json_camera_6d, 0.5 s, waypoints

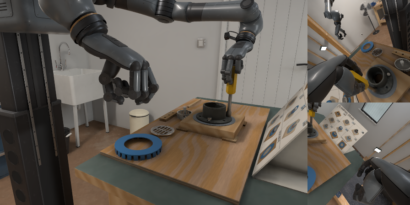R -47 5 406, 1 96 27, 96 6 -26, 9, tips 17 29 107, 25 64 109, 6 44 75, -13 40 67. L 273 -83 759, 1 96 27, 68 -20 71, 20, tips 17 -27 123, 25 -61 124, 6 -66 125, -14 -43 56. Base. Camera 319, 0 -96 -27
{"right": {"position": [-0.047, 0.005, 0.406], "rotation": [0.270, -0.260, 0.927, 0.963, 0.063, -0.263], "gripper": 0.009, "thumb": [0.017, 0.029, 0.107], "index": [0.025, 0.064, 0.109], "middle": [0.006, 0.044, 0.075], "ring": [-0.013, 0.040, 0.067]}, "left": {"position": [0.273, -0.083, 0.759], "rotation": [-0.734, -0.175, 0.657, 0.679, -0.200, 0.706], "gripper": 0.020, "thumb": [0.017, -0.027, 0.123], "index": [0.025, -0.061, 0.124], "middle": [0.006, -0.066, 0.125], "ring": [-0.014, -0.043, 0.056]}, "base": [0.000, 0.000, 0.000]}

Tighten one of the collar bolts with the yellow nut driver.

{"right": {"position": [-0.047, 0.005, 0.406], "rotation": [0.270, -0.260, 0.927, 0.963, 0.063, -0.263], "gripper": 0.009, "thumb": [0.017, 0.029, 0.107], "index": [0.026, 0.064, 0.109], "middle": [0.006, 0.044, 0.075], "ring": [-0.013, 0.040, 0.067]}, "left": {"position": [0.273, -0.081, 0.756], "rotation": [-0.971, -0.057, 0.233, 0.240, -0.267, 0.933], "gripper": 0.031, "thumb": [0.017, -0.021, 0.123], "index": [0.026, -0.069, 0.124], "middle": [0.006, -0.071, 0.125], "ring": [-0.014, -0.042, 0.057]}, "base": [0.000, 0.000, 0.000]}
